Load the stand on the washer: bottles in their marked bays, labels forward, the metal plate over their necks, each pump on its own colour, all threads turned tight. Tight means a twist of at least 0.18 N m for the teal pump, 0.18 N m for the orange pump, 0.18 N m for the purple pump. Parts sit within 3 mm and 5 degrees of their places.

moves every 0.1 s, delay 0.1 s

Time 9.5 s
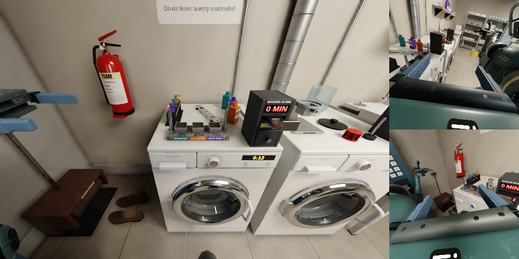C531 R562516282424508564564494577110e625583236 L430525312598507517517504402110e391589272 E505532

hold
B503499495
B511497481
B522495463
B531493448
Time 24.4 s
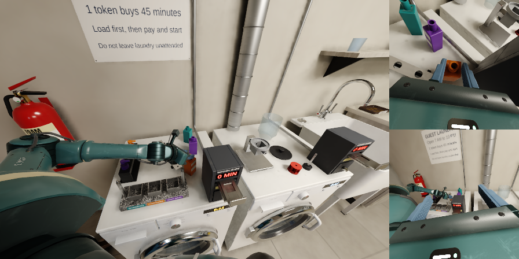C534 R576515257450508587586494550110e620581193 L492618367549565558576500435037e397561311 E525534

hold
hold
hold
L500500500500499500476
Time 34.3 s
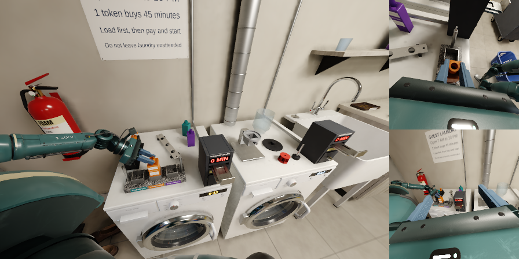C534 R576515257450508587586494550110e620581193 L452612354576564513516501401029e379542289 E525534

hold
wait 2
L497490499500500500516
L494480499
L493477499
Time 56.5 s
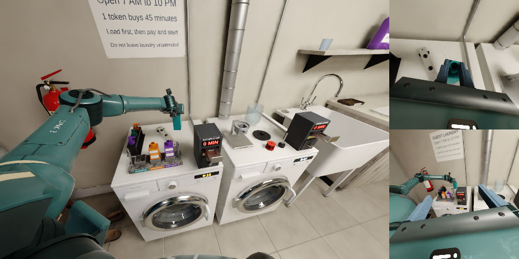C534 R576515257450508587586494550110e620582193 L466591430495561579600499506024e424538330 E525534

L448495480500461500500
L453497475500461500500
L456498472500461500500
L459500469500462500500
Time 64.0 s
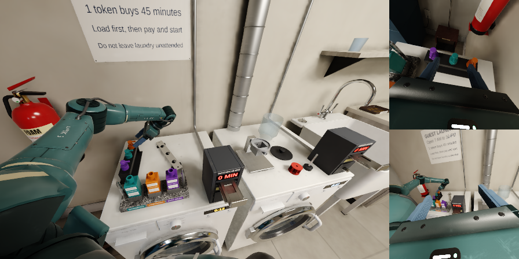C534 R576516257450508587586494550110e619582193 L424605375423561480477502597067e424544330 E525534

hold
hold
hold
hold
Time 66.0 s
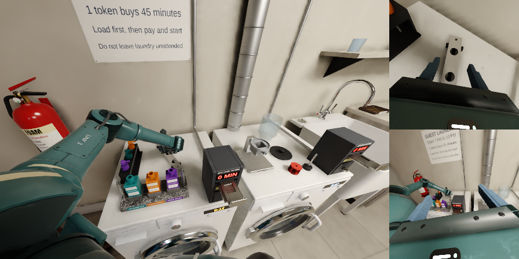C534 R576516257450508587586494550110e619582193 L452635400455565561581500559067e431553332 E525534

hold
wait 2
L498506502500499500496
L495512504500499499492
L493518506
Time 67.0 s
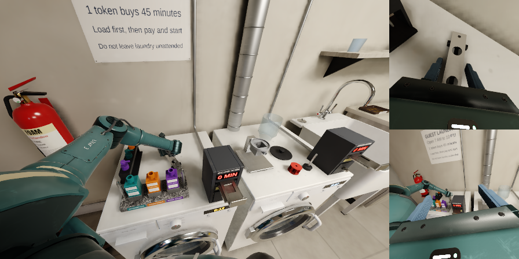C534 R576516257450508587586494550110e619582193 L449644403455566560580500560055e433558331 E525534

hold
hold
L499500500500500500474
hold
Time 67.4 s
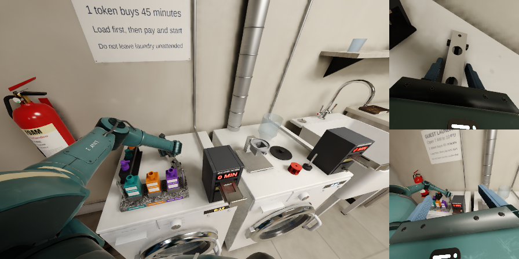C534 R576516257450508587586494550110e619582193 L449645404454566560580500561055e434559331 E525534

hold
hold
hold
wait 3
L500487500500503500500
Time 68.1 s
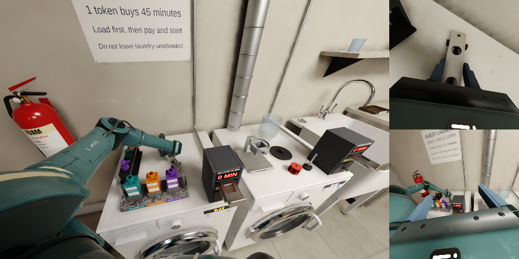C534 R576516257450508587586494550110e619582193 L448645404454566560580500561041e434559331 E525534

L501473501500507500500
L503457500500514500500e469467496
L505447497500522500500e458462490
L507445491499528500500e447468480
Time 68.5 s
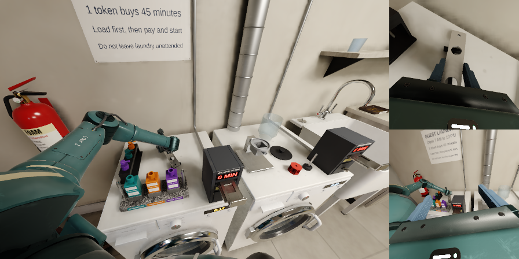C534 R576515257450508587586494550110e619582193 L449634404462566565586500551041e426551331 E525534

L509449484499532500500e442479469
L511459475500535500500e442491462
L513470468501536500500e448499459
L513481464500536501500e457504459
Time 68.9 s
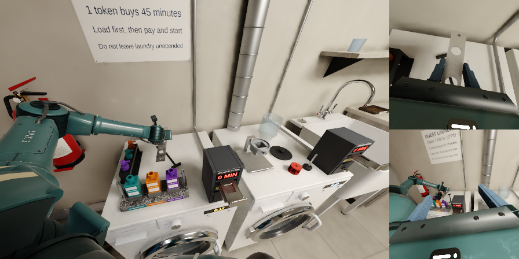C534 R576516257450508586586494550110e619582193 L452615398490567574599499514041e402541318 E525534

L513487462500535501500e464506460
L510492463499532500500
L508495465499530500500
L507498466499528500500
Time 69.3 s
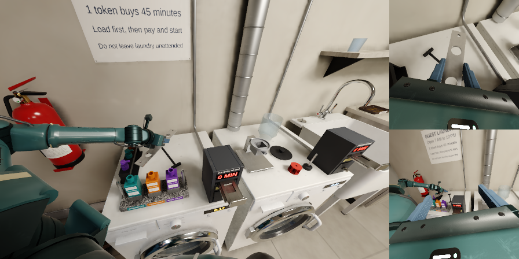C534 R576515257450508587586494550110e619582193 L459606381532566568590500457041e386543301 E525534

L507498466500525500500
L506499466500524500500
L506500463500525500500
L506500456500526500500
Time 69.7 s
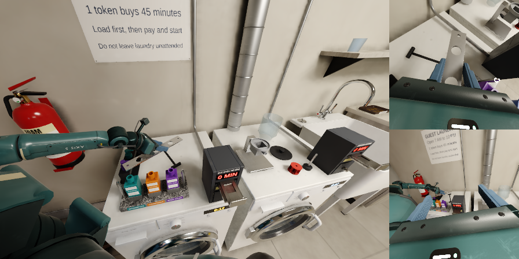C534 R576515257450508587586494550110e619582193 L462605366556566551568499427041e380545290 E525534

L506500450500526500500
L505502450499523500500
L504505455499519500500
L502507467500514501500
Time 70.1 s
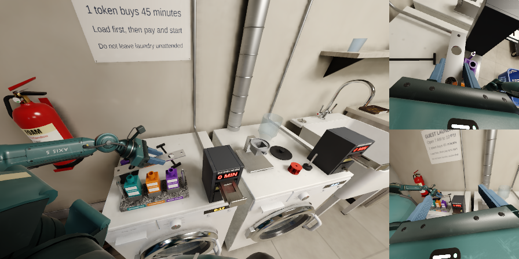C534 R576515257450508587586494550110e619582193 L464605347570565528538500407041e376547280 E525534

L501507480500508501500
L501506489499504500500
L500504495500502500500
hold
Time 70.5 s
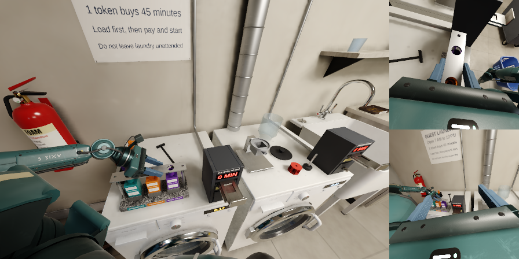C534 R576515257450508587586494550110e619582193 L465608336573566518524499403041e375547277 E525534

L500500500
hold
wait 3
L499502501499500499500
L499504502499499498500
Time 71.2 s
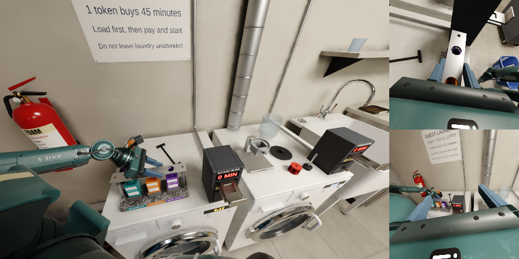C534 R576515257450508587586494550110e619582193 L465608336573566518524500403041e375547277 E525534

L500504501
L500505500
L500506500
L500506500
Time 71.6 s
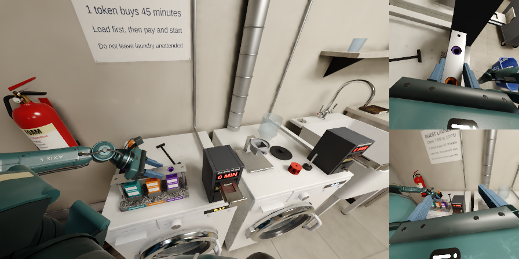C534 R576515257450508587586494550110e619582193 L465610336574564518525499403041e375547277 E525534

L500505499
L500505499
L500505500
L500505501
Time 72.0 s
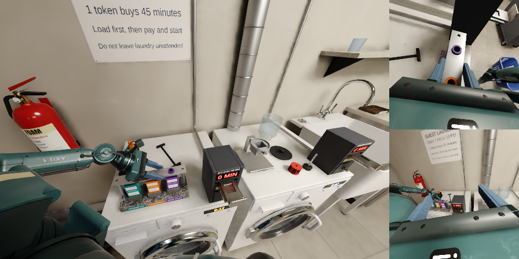C534 R576515257450508587586494550110e619582193 L465613336574564518525499403041e376547279 E525534

L500506500
L500505499
L500502500
hold
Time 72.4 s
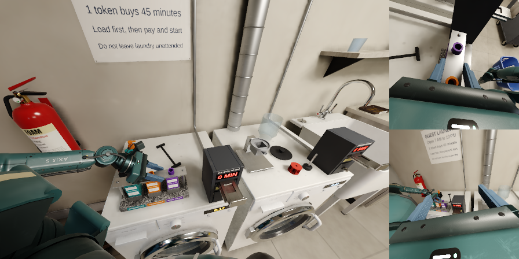C534 R576515257450508587586494550110e619582193 L465615336574564518525499403041e376547280 E525534

hold
L500501500500500500511
hold
hold
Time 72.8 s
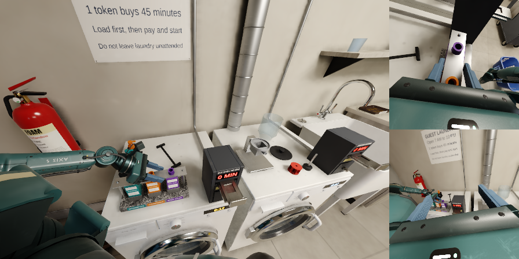C534 R576515257450508587586494550110e619582193 L465615336574564518525499403050e376547280 E525534

hold
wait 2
L500486500500500500508
L498473501499499501500
L488468507499490504500
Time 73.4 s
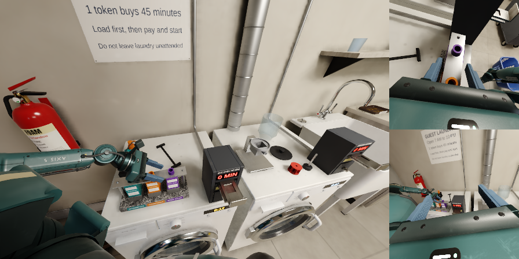C534 R576515257450508587586494550110e619582193 L465611336574564518525499403060e376547279 E525534

L478471513498479507500
L471482517496471509500
L468494518494467510500
L469501517493464510500
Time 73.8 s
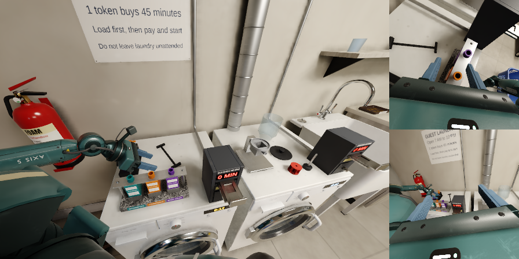C534 R576515257450508587586494550110e619582193 L455602342558573536555498416060e374545270 E525534

L471503515492462509500
L472503513490461508500
L472504511488459507500
L473505510487458505500
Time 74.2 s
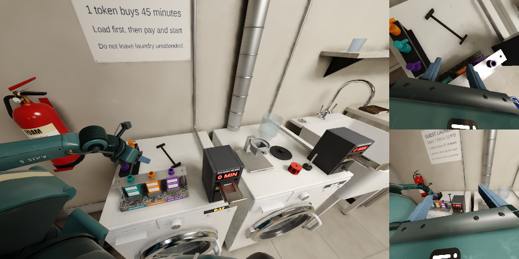C534 R576515257450508587586494550110e619582193 L442603347523585547591499458060e374543272 E525534

L474507508486457503500
L474508506485456500500
L475509505484455498500
L474510506485454495500
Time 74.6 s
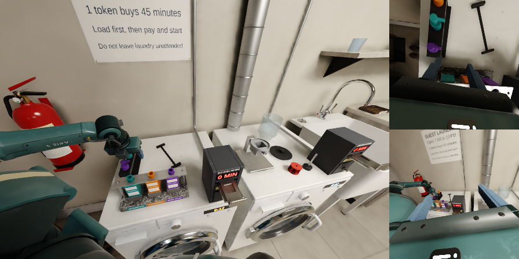C534 R576515257451508587586494550110e619582193 L431606350494595531598499522060e377543284 E525534

L473511508486454493500
L472512509488458492500
L473513510490464491500
L477512509494473493500
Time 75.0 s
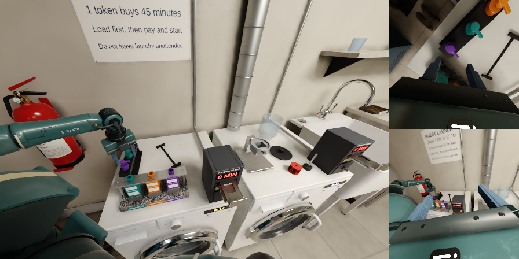C534 R576515257450508587586494550110e619582193 L419611354493600506564500577060e380543291 E525534

L484509507497482495500
L491505504498490497500
L495502502499496499500
L498501501500499500500
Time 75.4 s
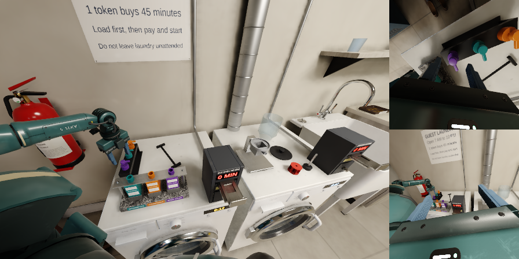C534 R576515257450508587586494550110e619582193 L413614356500600499544501590060e381543291 E525534

hold
hold
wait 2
L501504499500500500496
L501510498500499500492
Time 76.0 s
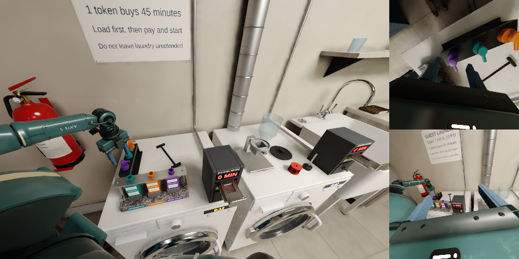C534 R576515257450508587586494550110e619582193 L413615356500600499543501590060e381543291 E525534

L501517498
L502521498501499500496
L502521497
L502519497500498500497
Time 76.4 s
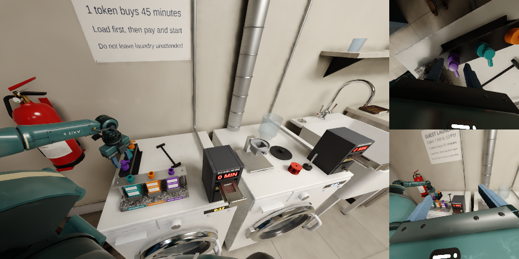C534 R576515257450508587586494550110e619582193 L413622355500600500541500591048e381544292 E525534

L501514498
L501509499
hold
hold
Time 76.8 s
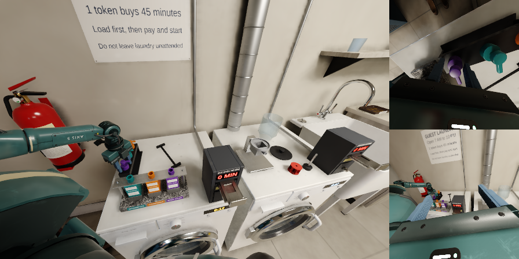C534 R576515257450508587586494550110e619582193 L414627355500600500540500592045e382544294 E525534

L500500500501500499474
hold
L499500499500500500500
hold
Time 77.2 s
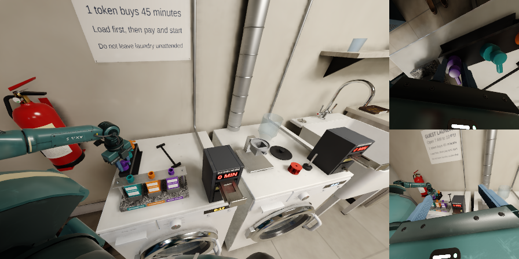C534 R576515257450508587586494550110e619582193 L414627355500600501540499592032e381544293 E525534

L500500500
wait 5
L501500500
hold
hold
hold
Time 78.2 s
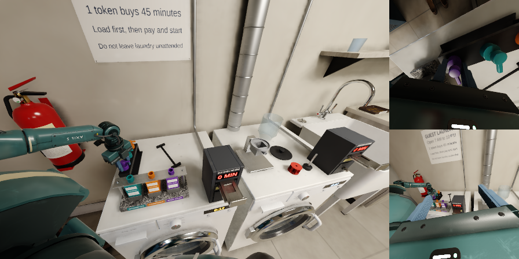C534 R576515257450508587586494550110e619582193 L414627355500600501540499592032e382544293 E525534

L500486499
L500470500
L500453500500502500500
L502441499500505500500
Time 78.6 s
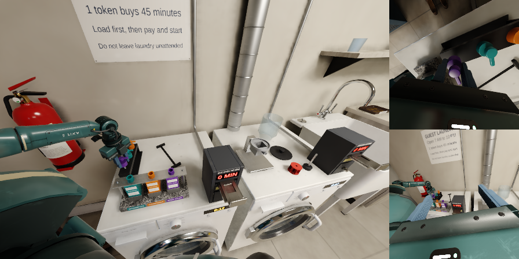C534 R576515257450508587586494550110e619582193 L414619354500600501540499591032e381544291 E525534

L511439497499513500500
L523444493499523501500
L540460488500533501500
L554477485499540500500
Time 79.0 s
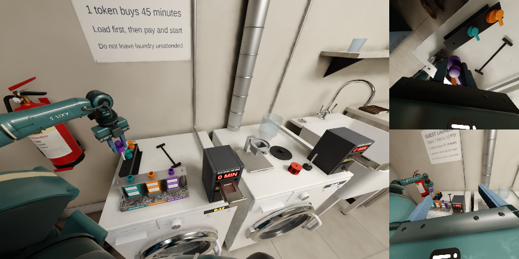C534 R576515257450508587586494550110e619582193 L421594352500600501562499578032e380542290 E525534

L562489483499546500500
L563495482499548500500
Re500500500 L563497481499545500500e524498533
L562497482499540499500
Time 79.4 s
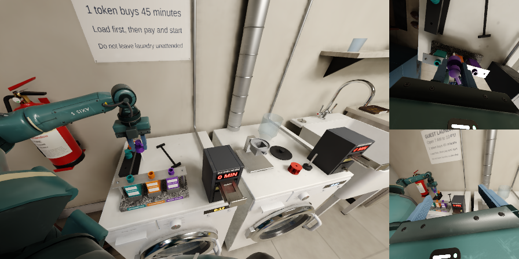C534 R576515257451508587586494550110e619582193 L444589346499600500596500529032e386542301 E525534

L555498484500530499500
L546502486500521499500
L531505491500512499500
L518507495500507499500
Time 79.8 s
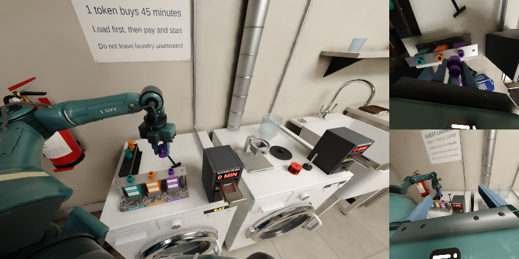C534 R576515257451508587586494550110e619582193 L468589339500600500598500481032e398542315 E525534

L508505498
L503503499500501500500
hold
hold
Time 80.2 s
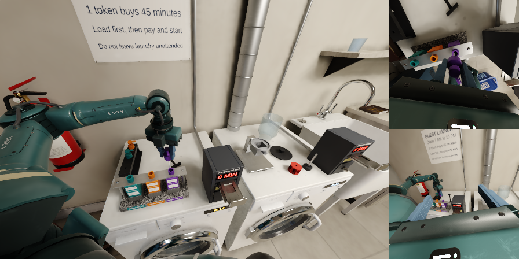C534 R576515257450508587586494550110e619582193 L473591338501600500597499475032e402543318 E525534

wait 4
L501500499500499500500
L502501498
L502501497500498500500
L501502498
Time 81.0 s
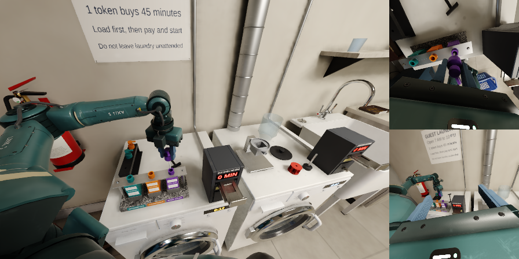C534 R576515257450508587586494550110e619582193 L474591337501600500597499476032e402543318 E525534

L501508499500499500500
L501515500
L500523500
L500528500
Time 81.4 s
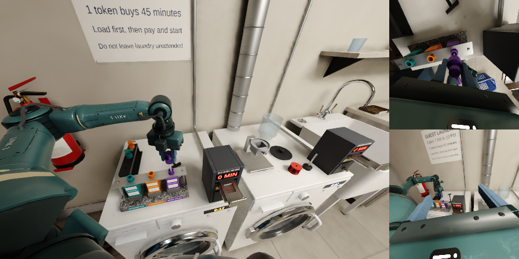C534 R576515257450508587586494550110e619582193 L474596337500600500597500478032e402544318 E525534

L500526500e500504500
L500520500
L500511500
L500506500
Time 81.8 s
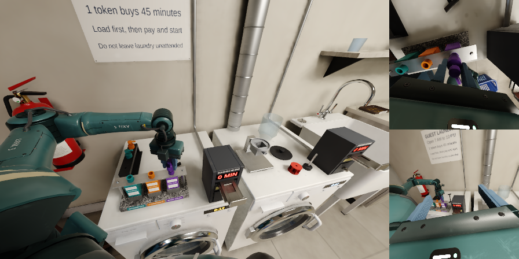C534 R576515257450508587586494550110e619582193 L474606337500600500597500478032e402546318 E525534

L500502500
hold
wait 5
L499499500
hold
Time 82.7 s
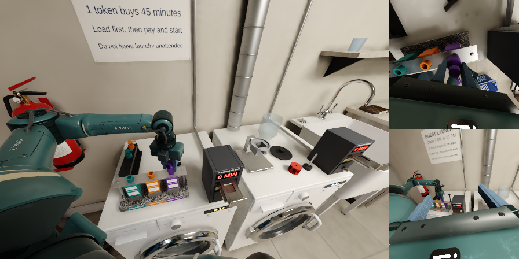C534 R576515257450508587586494550110e619582193 L474607337500600500597500478032e402547318 E525534

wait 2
L500501500
L500502500
L500504500
L500505500
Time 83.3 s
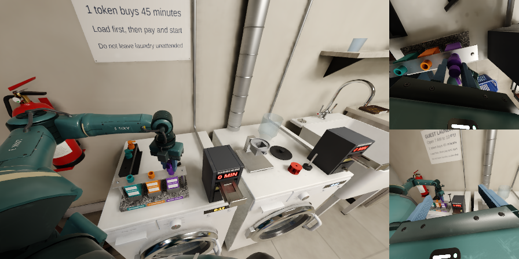C534 R576515257450508587586494550110e619582193 L474607337500600500597500478032e402547318 E525534

L500505500
L500505500
L500506500
L500506500
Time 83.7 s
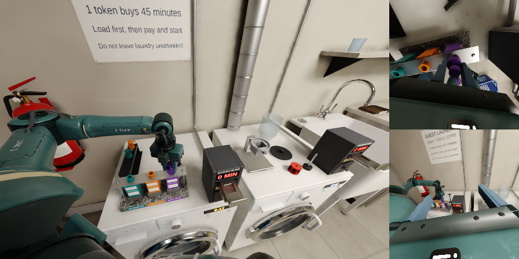C534 R576515257450508587586494550110e619582193 L474609337500600500597500478032e402547318 E525534

L500505500
hold
L500500500
hold
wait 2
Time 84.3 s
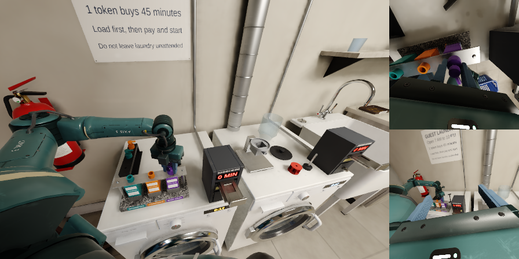C534 R576515257450508587586494550110e619582193 L474611337500600500597499478032e402548318 E525534

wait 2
L500500500500522500500
L500500500500544501500
L500500500500552501500
L500500500500552501500
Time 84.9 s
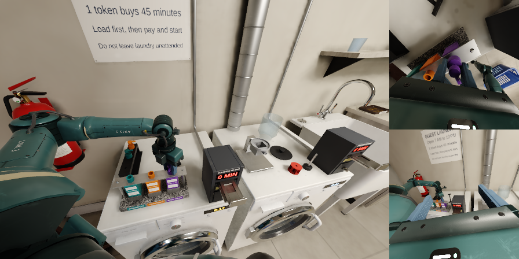C534 R576515257450508587586494550110e620582193 L474611337500600500580500440032e402548318 E525534

L500500500499552500500
L500500499499552500500e500498500
L501500499500553500500
L501500499500553501500
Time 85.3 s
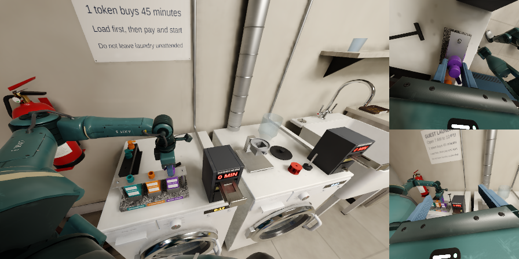C534 R576515257450508587586494550110e620582193 L474611337500600500515500401032e402548318 E525534

L501501499499553501500
L501501499498553500500e499498500
L501501499499553500500
L501501498499553500500
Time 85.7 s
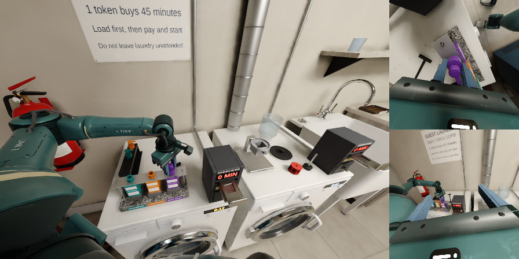C534 R576515257450508587586494550110e620582193 L474611337500600501440501420032e402547318 E525534

L501501498499553501500
L500501498499553501500e501496501
L500501497499553501500
L500501497499552501500
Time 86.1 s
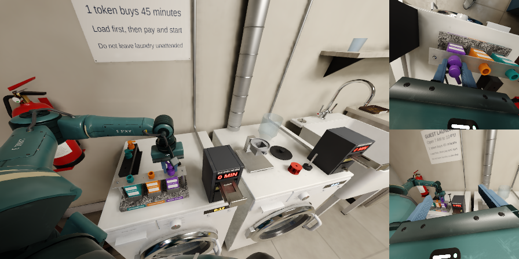C534 R576515257450508587586494550110e619582193 L474611338500600501401500487032e402547318 E525534

L500501497499553501500
L499501497499551501500
L499501497499542501500
L499501498499531501500
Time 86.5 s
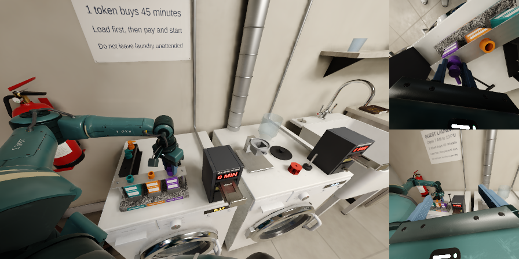C534 R576516257450508587586494550110e619582193 L474611337500600501419500558032e402547318 E525534

L499501498498520501500
L499501498498511500536
L499501498499505500500
hold
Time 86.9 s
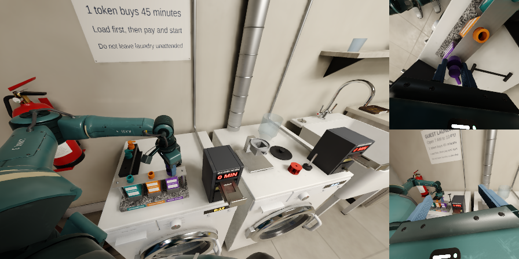C534 R576516257450508587586494550110e619582193 L474611337501600500436500577033e402547318 E525534

hold
hold
hold
L500499500500496500500
